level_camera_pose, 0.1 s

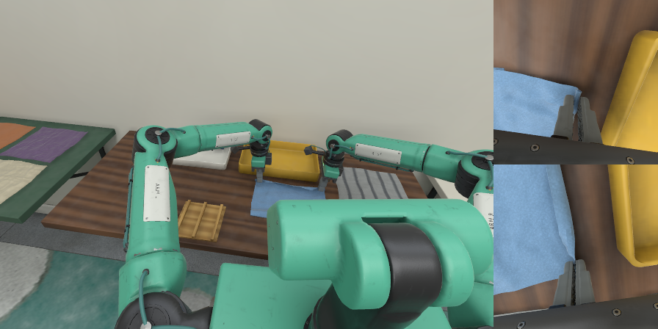R 311 669 718, -9 100 -1, 15 3 99, 2. L 76 665 758, 8 100 -4, 15 2 99, 7. Base. Camera 698, 2 62 78, 100 -4 0
R578667430491600499515503599002 L519666439508600496515502599007 B500500500

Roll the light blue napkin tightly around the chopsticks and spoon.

R578669431492600500515501599002 L519668441509600498515501599008
